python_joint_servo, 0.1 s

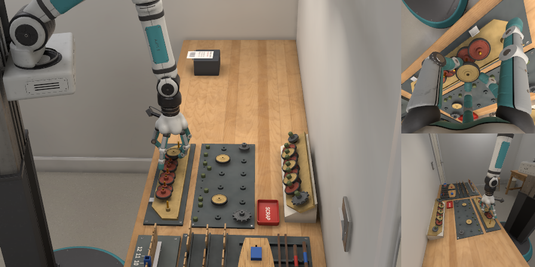R joints 12 50 121 -1 9 3, 450 -81 71, 0 0 -100, 97 -25 0, 45, tips 0 -30 145, 98 -32 141, 18 24 145, -18 25 146, -90 -29 145. Torso joints 877. Base. Camera 293 -1779 1173, 12 84 -52, 99 -17 -4
arm.servo_j([0.205, 0.870, 2.114, -0.013, 0.154, 0.057])
arm.gripper.move(0.045)
arm.move_thumb(0.000, -0.030, 0.145)
arm.move_index(0.098, -0.032, 0.141)
arm.move_middle(0.018, 0.024, 0.145)
arm.move_ring(-0.018, 0.025, 0.146)
arm.move_little(-0.090, -0.029, 0.145)
torso.move(0.877)
base.move(0.000, 0.000, 0.000)

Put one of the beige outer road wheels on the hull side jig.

arm.servo_j([0.189, 0.884, 2.138, 0.001, 0.121, 0.059])
arm.gripper.move(0.030)
arm.move_thumb(0.000, -0.008, 0.134)
arm.move_index(0.100, -0.032, 0.141)
arm.move_middle(0.004, 0.008, 0.135)
arm.move_ring(-0.004, 0.006, 0.135)
arm.move_little(-0.089, -0.029, 0.145)
